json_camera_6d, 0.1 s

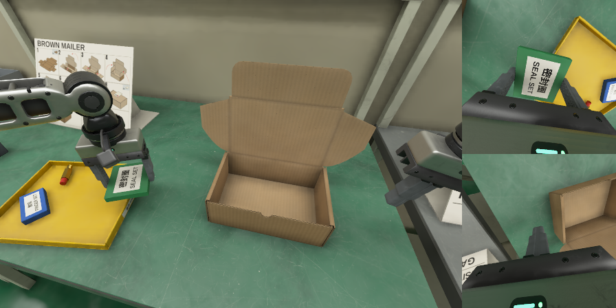R 286 76 360, -21 64 74, -95 -33 1, 0. L -237 57 482, -1 75 67, -98 14 -17, 87. Base. Head 12 41. Camera 447, 0 -75 -66
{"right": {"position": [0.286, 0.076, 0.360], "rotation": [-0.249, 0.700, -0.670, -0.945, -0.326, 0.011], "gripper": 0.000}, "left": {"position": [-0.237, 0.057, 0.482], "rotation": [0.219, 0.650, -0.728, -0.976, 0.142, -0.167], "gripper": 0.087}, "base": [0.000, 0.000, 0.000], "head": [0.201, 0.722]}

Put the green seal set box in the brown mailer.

{"right": {"position": [0.286, 0.076, 0.361], "rotation": [-0.249, 0.699, -0.670, -0.945, -0.327, 0.011], "gripper": 0.000}, "left": {"position": [-0.186, 0.044, 0.477], "rotation": [0.099, 0.663, -0.742, -0.995, 0.063, -0.076], "gripper": 0.077}, "base": [0.000, 0.000, 0.000], "head": [0.200, 0.722]}
